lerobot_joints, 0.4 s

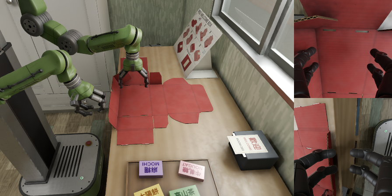R joints -21 -68 61 114 140 104 -12, 327 -139 78, 38 0 -93, -93 1 -38, 25, tips 18 -21 131, 18 20 131, -18 20 131, -18 -20 131. L joints -17 -10 60 58 54 -140 -109, 482 72 56, -1 1 -100, 100 0 -1, 111, tips 18 63 146, 18 -63 147, -18 -63 146, -18 63 146. Torso joints 646. Base. Camera 500 -739 646, 5 76 -65, 100 -6 0
{"right_j1.pos": -21.1, "right_j2.pos": -67.7, "right_j3.pos": 61.0, "right_j4.pos": 113.6, "right_j5.pos": 139.6, "right_j6.pos": 103.9, "right_j7.pos": -11.9, "right_grip.pos": 20, "right_thumb_x.pos": 18.4, "right_thumb_y.pos": -20.6, "right_thumb_z.pos": 130.9, "right_index_x.pos": 18.4, "right_index_y.pos": 20.2, "right_index_z.pos": 130.5, "right_middle_x.pos": -18.4, "right_middle_y.pos": 19.9, "right_middle_z.pos": 130.7, "right_ring_x.pos": -18.4, "right_ring_y.pos": -19.9, "right_ring_z.pos": 130.7, "left_j1.pos": -17.4, "left_j2.pos": -10.0, "left_j3.pos": 60.2, "left_j4.pos": 58.1, "left_j5.pos": 53.5, "left_j6.pos": -139.8, "left_j7.pos": -108.6, "left_grip.pos": 88, "left_thumb_x.pos": 18.0, "left_thumb_y.pos": 63.4, "left_thumb_z.pos": 146.5, "left_index_x.pos": 18.4, "left_index_y.pos": -63.2, "left_index_z.pos": 146.7, "left_middle_x.pos": -18.4, "left_middle_y.pos": -62.7, "left_middle_z.pos": 146.5, "left_ring_x.pos": -18.4, "left_ring_y.pos": 63.0, "left_ring_z.pos": 146.4, "t1.pos": 646.1, "forward.pos": 0.0, "left.pos": 0.0, "turn_left.pos": 0.0}

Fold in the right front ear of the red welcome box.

{"right_j1.pos": -20.9, "right_j2.pos": -67.6, "right_j3.pos": 61.1, "right_j4.pos": 113.4, "right_j5.pos": 139.5, "right_j6.pos": 104.2, "right_j7.pos": -12.2, "right_grip.pos": 20, "right_thumb_x.pos": 18.4, "right_thumb_y.pos": -20.1, "right_thumb_z.pos": 131.2, "right_index_x.pos": 18.4, "right_index_y.pos": 20.7, "right_index_z.pos": 131.0, "right_middle_x.pos": -18.4, "right_middle_y.pos": 20.1, "right_middle_z.pos": 130.9, "right_ring_x.pos": -18.4, "right_ring_y.pos": -20.3, "right_ring_z.pos": 130.8, "left_j1.pos": -17.2, "left_j2.pos": -9.5, "left_j3.pos": 55.2, "left_j4.pos": 60.0, "left_j5.pos": 50.1, "left_j6.pos": -134.2, "left_j7.pos": -113.3, "left_grip.pos": 87, "left_thumb_x.pos": 18.1, "left_thumb_y.pos": 62.7, "left_thumb_z.pos": 145.9, "left_index_x.pos": 18.4, "left_index_y.pos": -62.6, "left_index_z.pos": 146.2, "left_middle_x.pos": -18.4, "left_middle_y.pos": -62.6, "left_middle_z.pos": 146.3, "left_ring_x.pos": -18.4, "left_ring_y.pos": 63.0, "left_ring_z.pos": 146.1, "t1.pos": 646.1, "forward.pos": 0.0, "left.pos": 0.0, "turn_left.pos": 0.0}
